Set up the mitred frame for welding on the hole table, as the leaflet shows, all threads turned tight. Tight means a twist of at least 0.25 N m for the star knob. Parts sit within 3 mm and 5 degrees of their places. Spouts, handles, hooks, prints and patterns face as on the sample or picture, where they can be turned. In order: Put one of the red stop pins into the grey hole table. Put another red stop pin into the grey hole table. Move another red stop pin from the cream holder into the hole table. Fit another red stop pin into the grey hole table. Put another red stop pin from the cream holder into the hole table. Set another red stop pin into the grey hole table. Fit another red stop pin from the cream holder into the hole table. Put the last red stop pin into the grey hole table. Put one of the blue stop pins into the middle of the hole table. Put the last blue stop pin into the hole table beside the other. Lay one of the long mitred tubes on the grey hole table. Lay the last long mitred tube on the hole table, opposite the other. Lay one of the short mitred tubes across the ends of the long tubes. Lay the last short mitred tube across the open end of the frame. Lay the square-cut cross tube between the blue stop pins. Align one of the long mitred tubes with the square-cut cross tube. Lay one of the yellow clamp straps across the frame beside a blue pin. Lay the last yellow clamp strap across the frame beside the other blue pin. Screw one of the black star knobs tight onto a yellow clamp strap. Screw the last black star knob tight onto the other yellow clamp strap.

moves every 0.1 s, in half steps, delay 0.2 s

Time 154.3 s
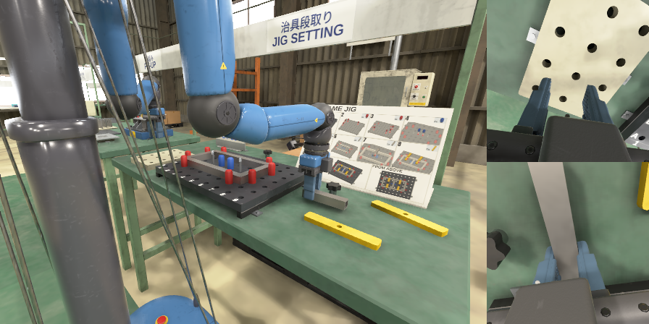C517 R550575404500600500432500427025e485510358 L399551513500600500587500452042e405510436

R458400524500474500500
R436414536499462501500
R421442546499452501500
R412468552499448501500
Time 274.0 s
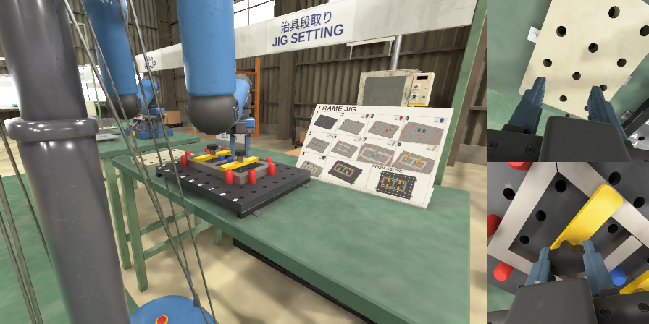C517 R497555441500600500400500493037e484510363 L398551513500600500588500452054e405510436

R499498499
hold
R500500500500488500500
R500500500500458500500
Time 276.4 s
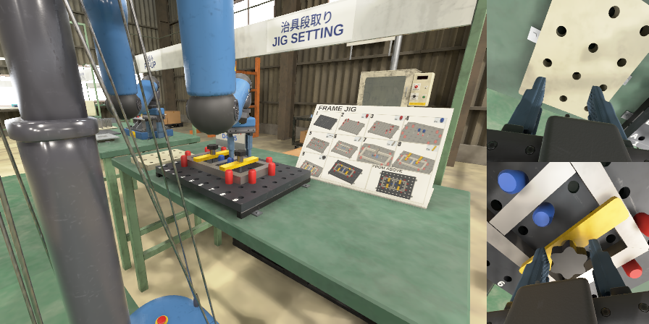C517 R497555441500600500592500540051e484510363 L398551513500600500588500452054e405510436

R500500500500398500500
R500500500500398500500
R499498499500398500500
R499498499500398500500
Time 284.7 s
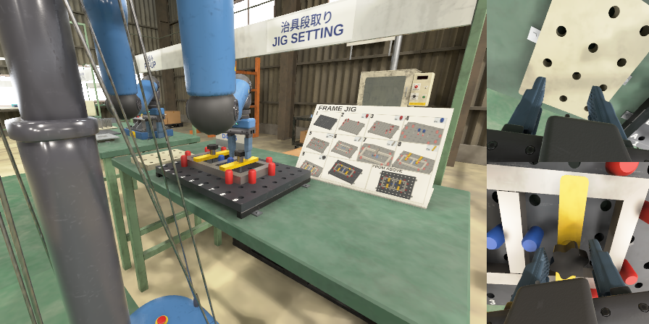C517 R497556441500600500592500460051e484510363 L398551513500600500588500452054e405510436

R499498499499398499500
R500500500499398499500
R500500500500398500500
R500500500500398500500
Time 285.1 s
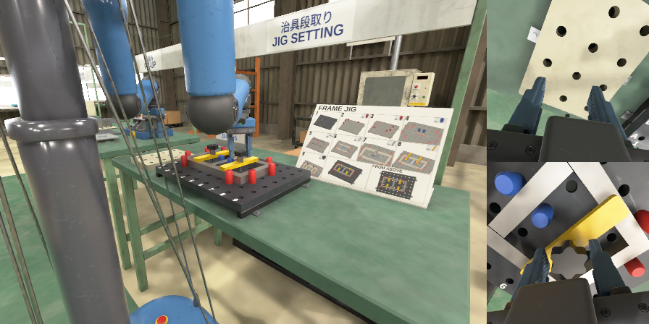C517 R496556441500600500593500536051e484510363 L398551513500600500588500452054e405510436

R500500500500398500500
R500500500500398500500
R500500500500400500500
R500500500499398499500
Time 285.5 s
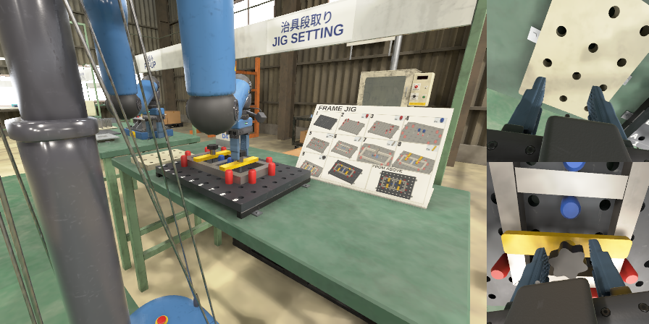C517 R497556441500600500542500591051e484510363 L398551513500600500588500452054e405510436

R500498500499400499500
R500498500500410500500
R500500500500426500500
R500500500500456500500
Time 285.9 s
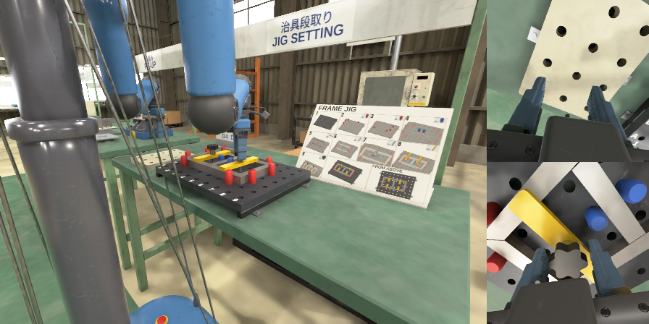C517 R496556441500600500468500595051e484510363 L398551513500600500588500452054e405510436

hold
hold
R500500500500502500460
R499500499500500500460
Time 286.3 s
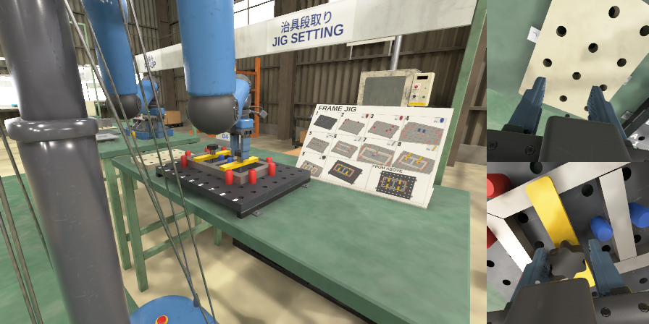C517 R497556441500600500444500583051e484510363 L398551513500600500588500452054e405510436

R499500499500500500460
hold
R500500500500500500460
R500500500500500500462
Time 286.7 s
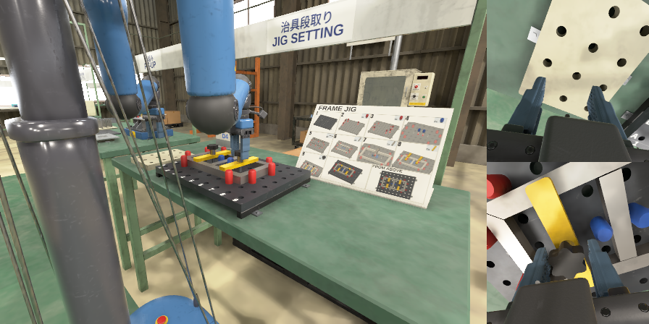C517 R496556441500600500444500583041e484510363 L398551513500600500588500452054e405510436

hold
R500500500501520501500
R500500500501550501500
R500500500501576501500
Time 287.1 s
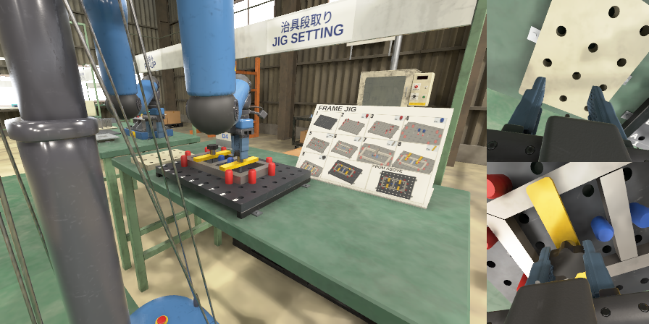C517 R496556441501600500446500584037e484510363 L398551513500600500588500452054e405510436

R500500500501590501500
R500500500503596500500
R500500500503600500500
R500500500503600500500
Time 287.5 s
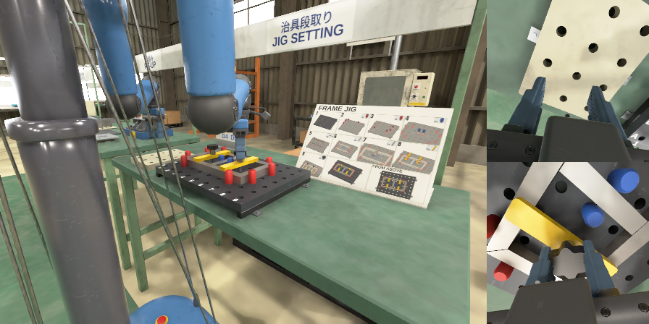C517 R496556441500600500501500600037e484510363 L398551513500600500588500452054e405510436

R500500500503598500500
R500500500503598500500
R500500500501600499500
R500500500501600499500
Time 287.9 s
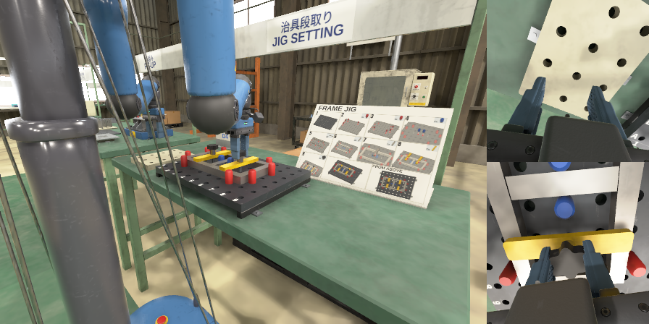C517 R496556441500600499569501572037e484510363 L398551513500600500588500452054e405510436

R500500500501600499500
R500500500501600499500
R500500500501600499500
R500500500501598499500
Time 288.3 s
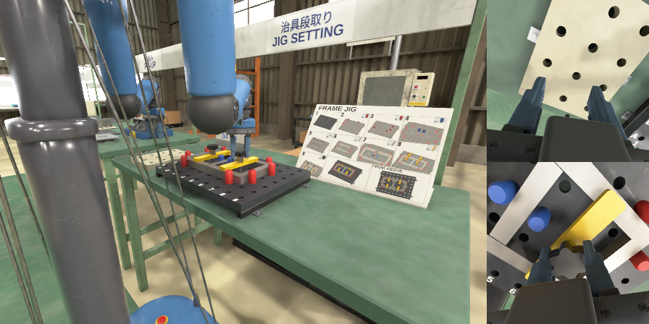C517 R497556441499600500600501505037e484510363 L398551513500600500588500452054e405510436

R500500500501598499500
R500500500501592499500
R500500500501582499500
R500500500501572499500
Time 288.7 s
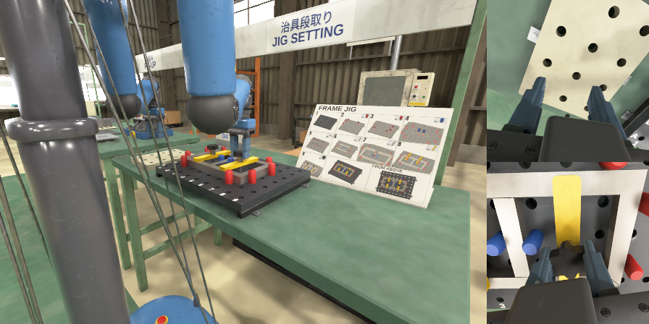C517 R497556441499600500577501436037e484510363 L398551513500600500588500452054e405510436

R499500499500566497500
R499500501500562497500
R499500501500560497500
R499500501500558497500
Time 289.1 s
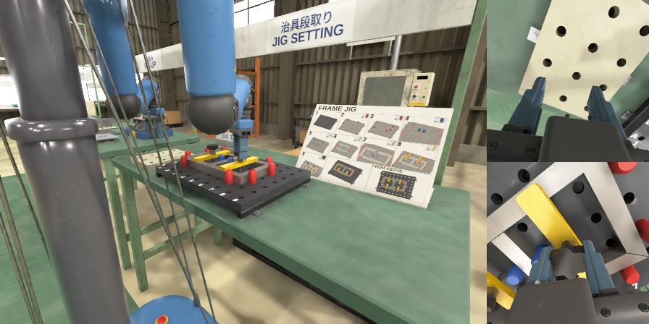C517 R497556441499600501533501406037e484510363 L398551513500600500588500452054e405510436

R499500501500558497500
R499500501500560497500
R499500501500560497500
R499500501499560499500
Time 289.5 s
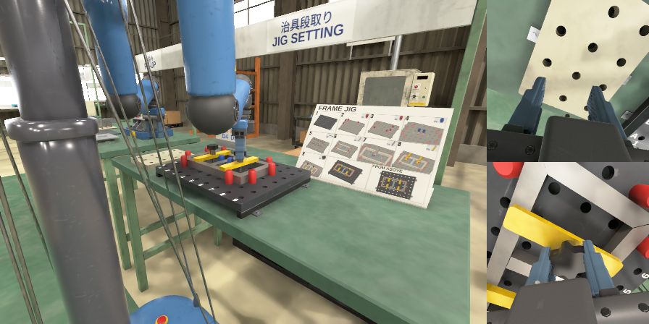C517 R497556441499600501489501401037e484510363 L398551513500600500588500452054e405510436

R499500501499558499500
R499500501500560500500
R499500501500560500500
R499500501500562500500
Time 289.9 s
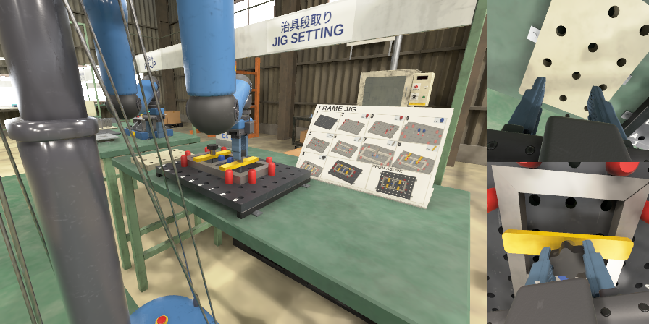C517 R497556441500600501447501415037e484510363 L398551513500600500588500452054e405510436

R499500501500564500500
R500500500500484500500
hold
hold
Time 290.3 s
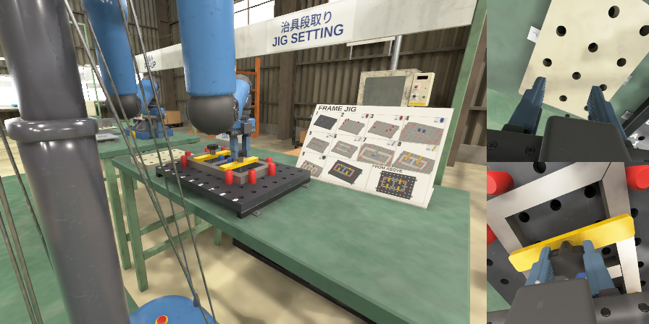C517 R497556441500600501420500440037e484510363 L398551513500600500588500452054e405510436

hold
hold
R500500500500496500517
hold
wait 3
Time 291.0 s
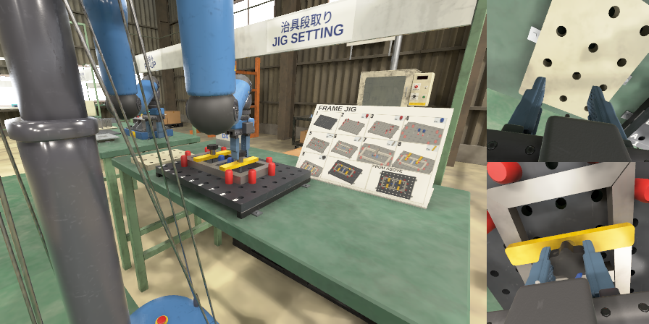C517 R497556441500600501430500429037e484510363 L398551513500600500588500452054e405510436

hold
R500496500
R500482500
R501468499
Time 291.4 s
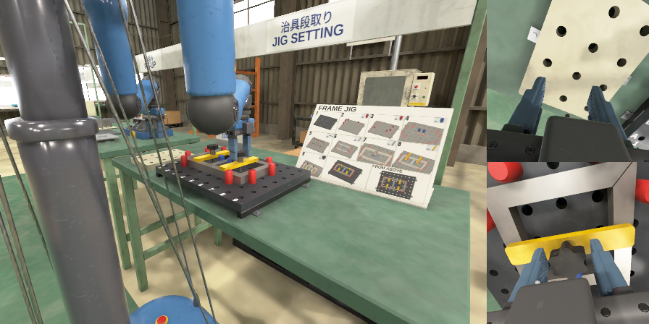C517 R497556441500600501431500428054e484510363 L398551513500600500588500452054e405510436

R507454496501496499500
R519448485503492494500
R547456465504482487500
R574472446507470481500
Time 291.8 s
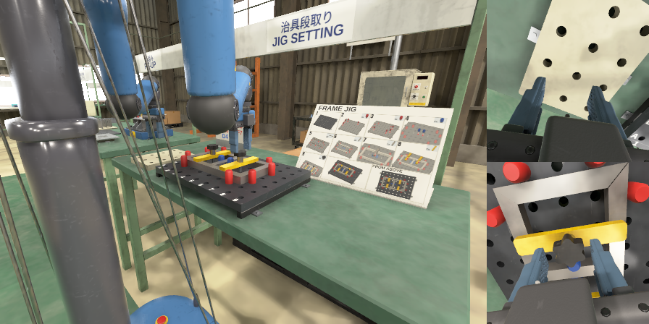C517 R498548440501600502432502426054e484510363 L398551513500600500588500452054e405510436

R589486433508464477500
R594494427509462476500
R593498423508460477500
R588500421504460479500
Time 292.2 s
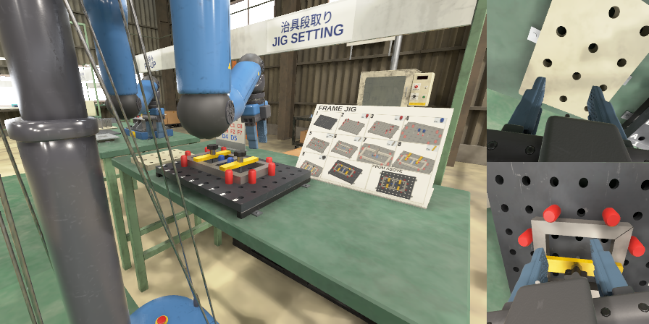C517 R514543428514599509452515414054e482510353 L398551513500600500588500452054e405510436

R584500417501460484500
R581500414498460487500
R577500410497460492500
R571502405493460496500
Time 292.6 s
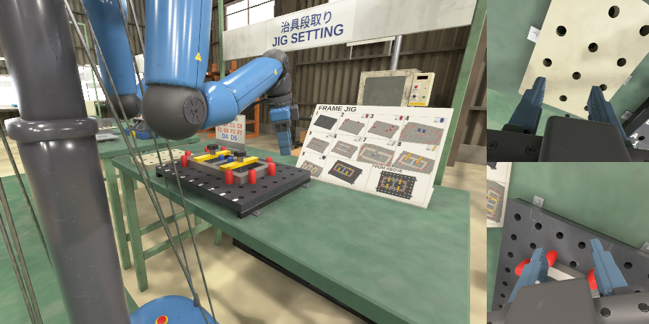C517 R533542410522596518482522404054e472508342 L398551513500600500588500452054e405510436

R568502402490460499500
R565502399489460503500
R561502395485460507500
R555502392482462510500
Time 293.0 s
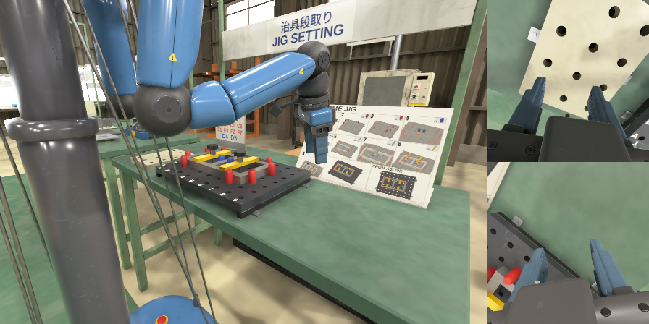C517 R548542389518596520513517402054e466508348 L398551513500600500588500452054e405510436

R552504390478462512500
R549510390478464512500
R543524403479468510500
R532536426483476509500
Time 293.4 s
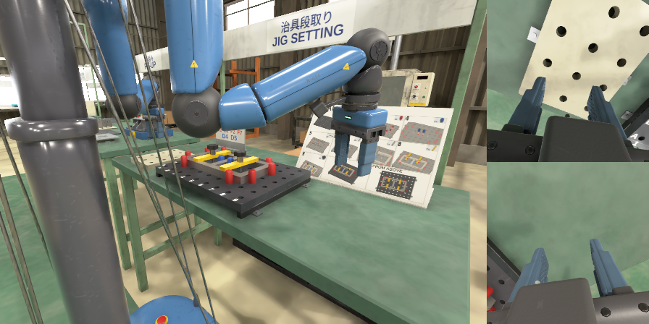C517 R560543366506599510540507408054e479510356 L398551513500600500588500452054e405510436

R519536457489486506500
R507528481
R501514496497498500500
R500504500
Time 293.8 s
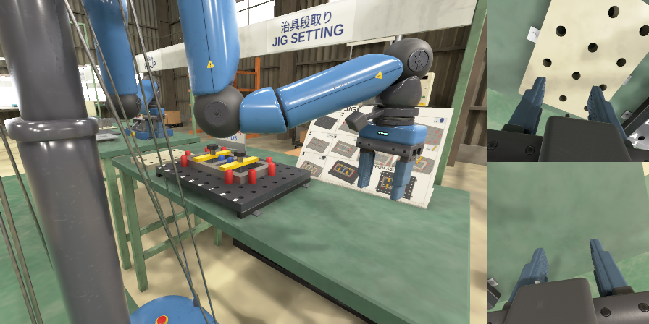C517 R566550352500600501553501415054e489510356 L398551513500600500588500452054e405510436

hold
hold
hold
hold
hold
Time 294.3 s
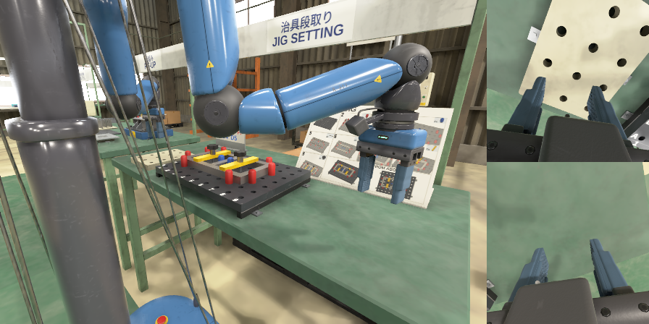C517 R566551352500600500553500415054e488510356 L398551513500600500588500452054e405510436

hold
hold
hold
hold
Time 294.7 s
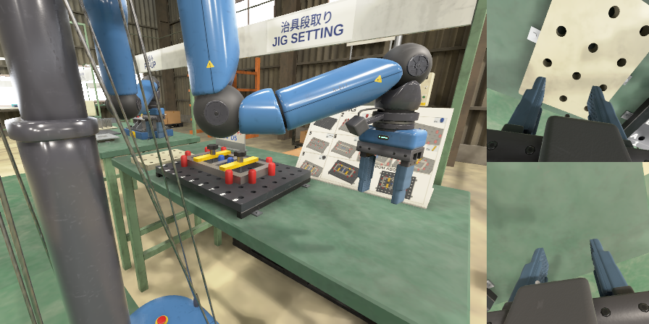C517 R566551352500600500553500415054e488510356 L398551513500600500588500452054e405510436

hold
hold
hold
hold
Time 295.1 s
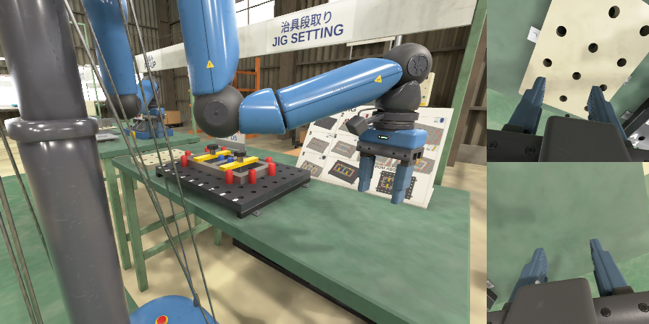C517 R566551352500600500553500415054e488510356 L398551513500600500588500452054e405510436

done
